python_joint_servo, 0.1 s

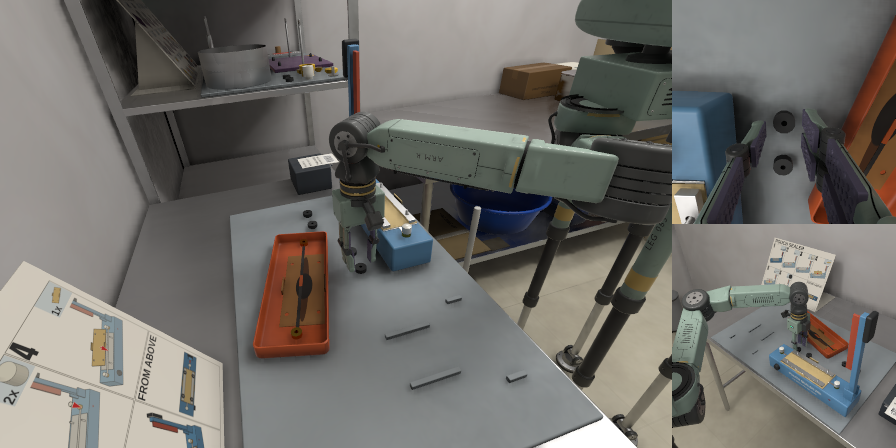R joints -67 105 86 99 74 92 -140, 715 142 850, 0 0 -100, 96 30 0, 36. Torso joints 563. Base. Camera 749 674 1281, 2 -84 -55, -100 2 -6
arm.servo_j([-1.169, 1.836, 1.503, 1.721, 1.298, 1.600, -2.436])
arm.gripper.move(0.036)
torso.move(0.563)
base.move(0.000, 0.000, 0.000)

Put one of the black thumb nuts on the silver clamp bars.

arm.servo_j([-1.173, 1.823, 1.519, 1.730, 1.313, 1.585, -2.436])
